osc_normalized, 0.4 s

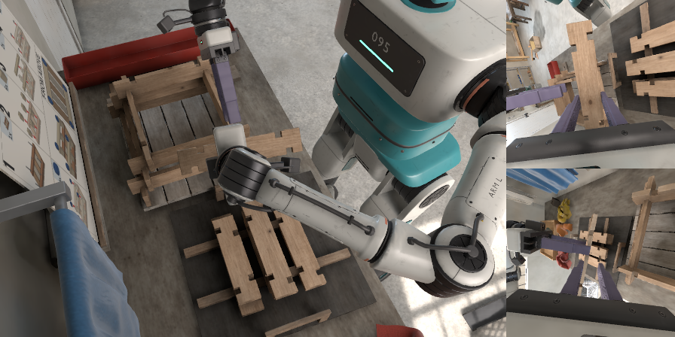R 427 -77 1074, 12 67 -74, -13 -72 -68, 34. L 472 -22 1037, -18 -65 -74, 20 72 -67, 49. Base. Camera 658 411 1709, -27 -47 -84, -87 49 1

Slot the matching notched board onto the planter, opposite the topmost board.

[-0.013, 0.069, 0.012, 0.038, 0.000, 0.000, 0.46, -0.032, -0.025, 0.034, -0.045, 0.018, 0.103, 0.39, 0.000, 0.000, 0.000]
